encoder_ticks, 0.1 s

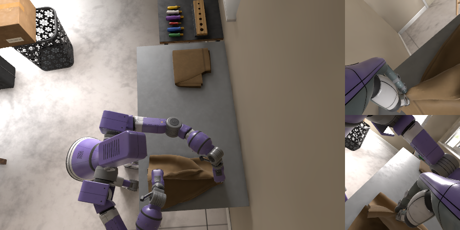R joints 120 54 -73 130 118 -63 -29, 339 -43 171, -2 11 -99, -22 97 12, 0, tips 14 39 124, 22 48 125, 3 48 124, -13 47 122. L joints 111 13 -62 51 81 -69 -45, 694 24 89, 17 9 -98, -31 95 3, 0, tips 15 -39 124, 21 -55 126, 1 -51 125, -12 -47 122. Torso joints 327. Base. Camera 479 -150 1627, -7 32 -95, 99 17 -2
3411,2665,1218,3531,3389,1331,1717,0,14,39,124,22,48,125,3,48,124,-13,47,122,3316,2201,1338,2630,2969,1269,1536,0,15,-39,124,21,-55,126,1,-51,125,-12,-47,122,327,0,0,2048

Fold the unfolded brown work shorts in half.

3355,2738,1240,3519,3432,1326,1612,0,22,81,98,18,23,110,6,36,117,-13,47,122,3320,2184,1326,2614,2954,1272,1536,0,21,-82,98,18,-25,111,5,-39,118,-12,-47,122,327,0,0,2048
